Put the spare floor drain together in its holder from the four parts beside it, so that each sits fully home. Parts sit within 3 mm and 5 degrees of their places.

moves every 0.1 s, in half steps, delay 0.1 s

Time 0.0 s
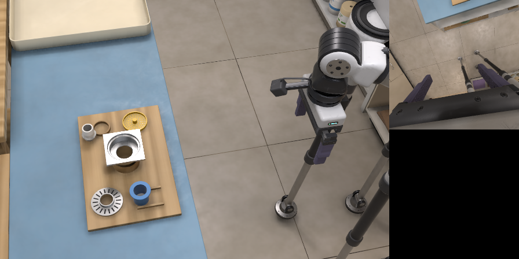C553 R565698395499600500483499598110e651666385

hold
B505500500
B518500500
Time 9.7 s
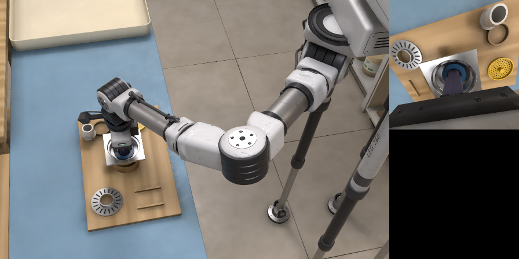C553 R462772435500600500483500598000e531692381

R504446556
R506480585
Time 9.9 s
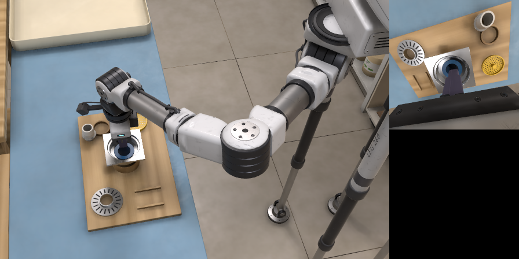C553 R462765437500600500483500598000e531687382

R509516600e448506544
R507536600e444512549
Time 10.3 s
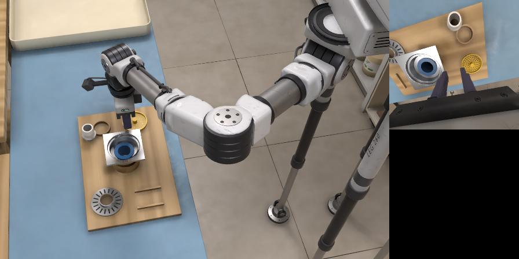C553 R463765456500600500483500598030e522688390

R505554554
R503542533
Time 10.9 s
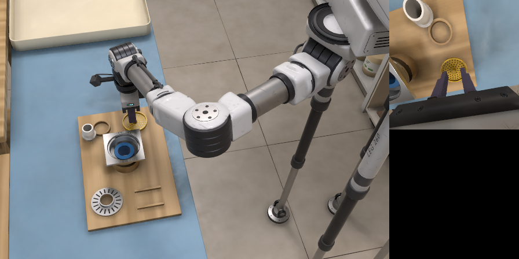C553 R464777469500600500483500598030e514695397

R502502500
R506514499
R509528498
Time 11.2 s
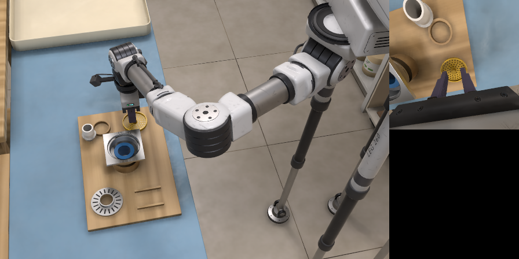C553 R464777469500600500483500598030e514695397

R506530499e497506503
R502524498e497504503
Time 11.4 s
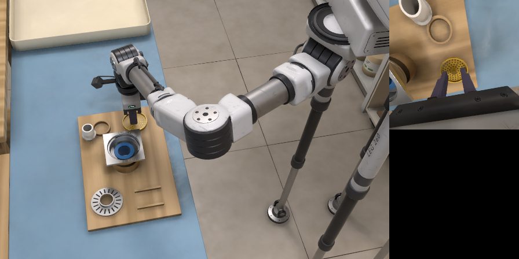C553 R465780469500600500483500598030e514697397

R500512500e497506503
hold
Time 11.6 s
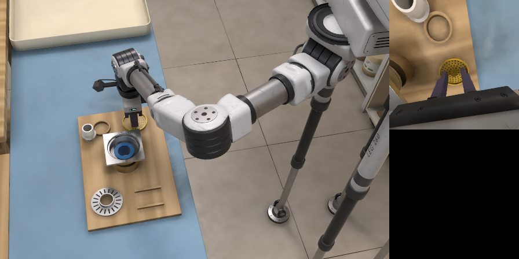C553 R466782469500600500483500598030e514697397

hold
R500500500500500500470
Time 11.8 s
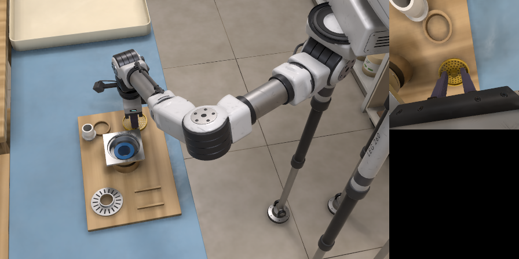C553 R466783469500600500483500598030e514698397

hold
hold
hold
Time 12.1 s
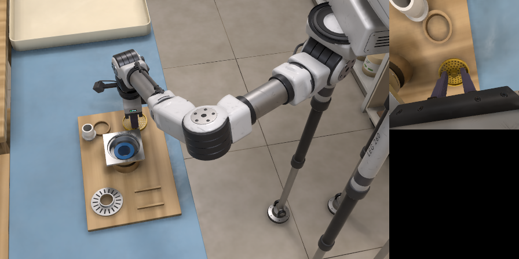C553 R466783469500600500483500598030e514698397

hold
hold
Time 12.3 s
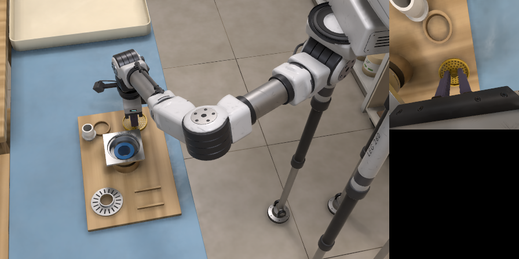C553 R466783469500600500483500598012e514698397

hold
hold
R500482500
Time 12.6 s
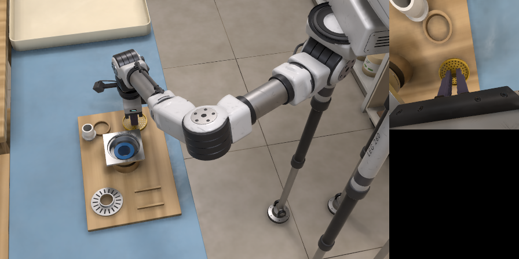C553 R466783469500600500483500598011e514698397

R500462498
R500436492
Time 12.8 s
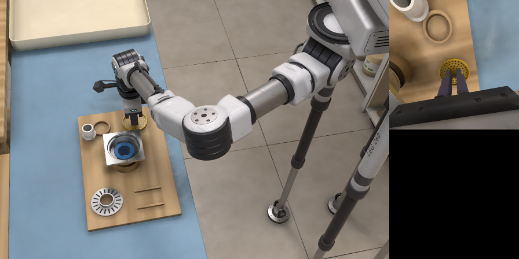C553 R466782469500600500483500598011e514697397

R498420481e518454483
R494416460e528448475
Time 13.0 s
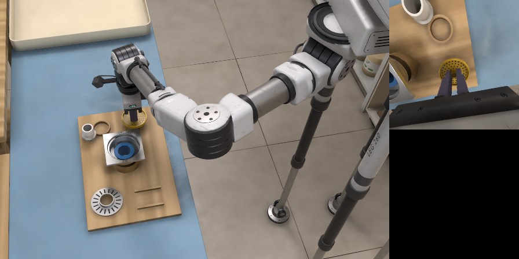C553 R466776468500600500483500598011e515694396

R493426439
R493446419
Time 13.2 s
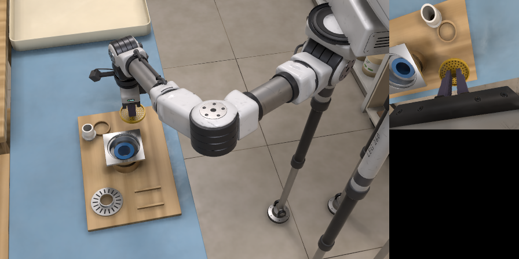C553 R465767465500600500483500598011e518689394

R489468408
R488490403e548492459
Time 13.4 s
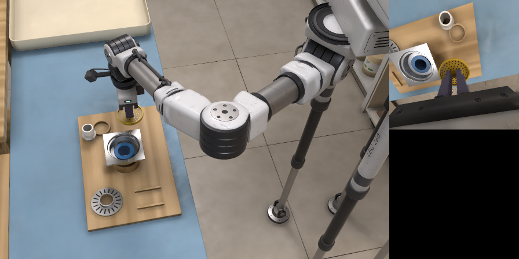C553 R464761457500600500483500598011e523686389

R489504410
R491512427
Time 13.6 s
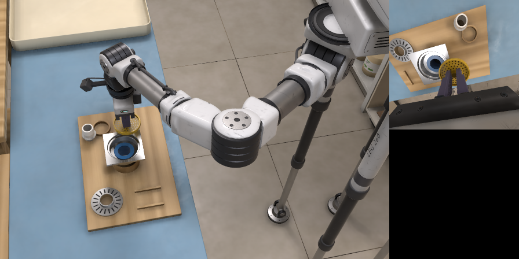C553 R463759444500600500483500598011e530685383

R495514450
R498510473
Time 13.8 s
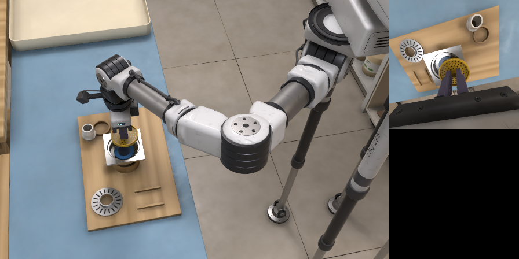C553 R463760438500600501483499598011e531686382

hold
hold
